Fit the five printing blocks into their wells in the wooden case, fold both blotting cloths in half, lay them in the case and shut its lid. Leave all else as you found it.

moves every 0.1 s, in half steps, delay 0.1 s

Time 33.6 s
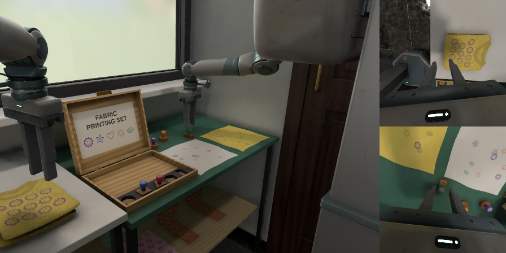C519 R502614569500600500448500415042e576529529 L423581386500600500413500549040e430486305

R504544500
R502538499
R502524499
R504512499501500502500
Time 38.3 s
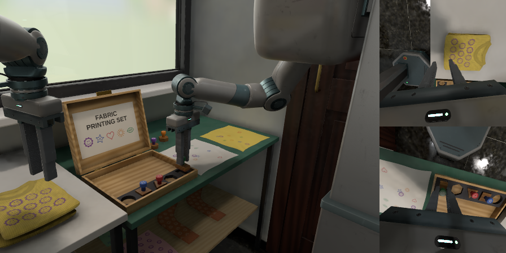C519 R497614473500600500442500419022e578556498 L423581386500600500413500549040e430486305

R502512499500502500500
R502512499
R502512499
R503512501
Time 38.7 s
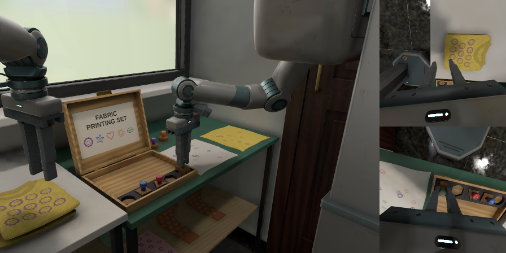C519 R497616472500600500441500419022e578557497 L423581386500600500413500549040e430486305

R503512501
R503510501
R502510499
R502512499
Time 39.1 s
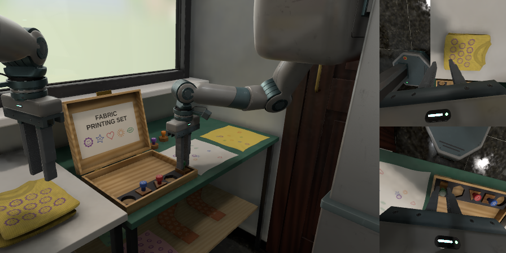C519 R497618472500600500441500419022e579557497 L423581386500600500413500549040e430486305

R502512499
R503512501
hold
hold
